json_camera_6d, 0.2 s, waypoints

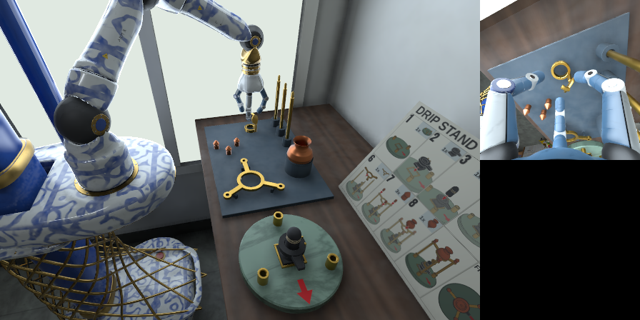R 37 -174 966, 1 77 64, 79 39 -48, 54, tips 0 -36 146, 30 17 146, -30 17 146. Base. Camera 574, -1 -77 -64
{"arm": {"position": [0.037, -0.174, 0.966], "rotation": [0.617, -0.512, 0.598, 0.787, 0.390, -0.478], "gripper": 0.054, "thumb": [0.000, -0.036, 0.146], "index": [0.030, 0.017, 0.146], "middle": [-0.030, 0.017, 0.146]}, "base": [0.000, 0.000, 0.000]}

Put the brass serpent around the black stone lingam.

{"arm": {"position": [0.038, -0.150, 0.984], "rotation": [0.617, -0.513, 0.597, 0.787, 0.389, -0.479], "gripper": 0.048, "thumb": [0.000, -0.035, 0.146], "index": [0.029, 0.016, 0.145], "middle": [-0.029, 0.017, 0.145]}, "base": [0.000, 0.000, 0.000]}
